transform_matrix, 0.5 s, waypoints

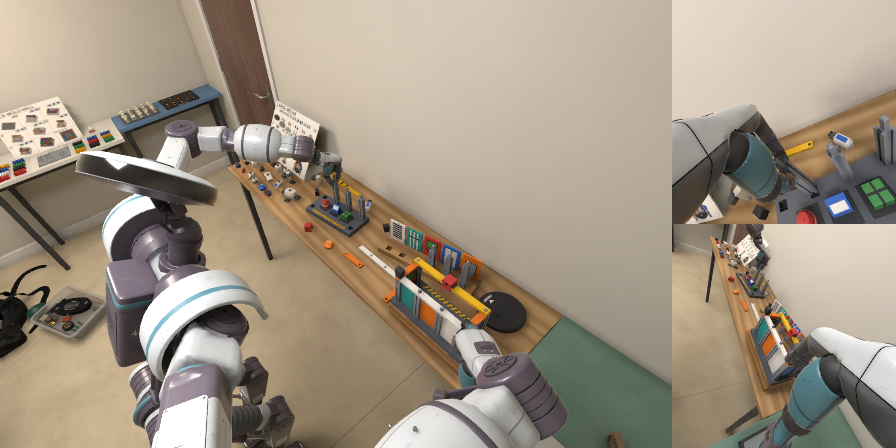R 430 -568 344, 0 0 -100, 71 70 0, 119, tips 21 -14 152, 30 130 154, 6 130 154. L 786 357 160, 4 1 -100, -98 -20 -4, 5, tips 21 -39 153, 24 -73 155, 9 -56 78. Camera 105 -689 1065, 39 62 -68, 78 -61 -11
right matrix: -0.705 0.710 0.002 0.430 0.710 0.705 -0.002 -0.568 -0.003 0.000 -1.000 0.344; gripper: 0.119; thumb: 0.021 -0.014 0.152; index: 0.030 0.130 0.154; middle: 0.006 0.130 0.154
left matrix: 0.198 -0.979 0.037 0.786 -0.980 -0.198 0.009 0.357 -0.002 -0.038 -0.999 0.160; gripper: 0.005; thumb: 0.021 -0.039 0.153; index: 0.024 -0.073 0.155; middle: 0.009 -0.056 0.078

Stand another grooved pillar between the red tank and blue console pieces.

right matrix: -0.704 0.710 0.002 0.430 0.710 0.704 -0.002 -0.568 -0.003 0.000 -1.000 0.344; middle: 0.006 0.130 0.155
left matrix: 0.207 -0.978 0.029 0.784 -0.978 -0.207 0.005 0.358 0.001 -0.030 -1.000 0.150; gripper: 0.000; thumb: 0.023 -0.051 0.149; index: 0.026 -0.062 0.151
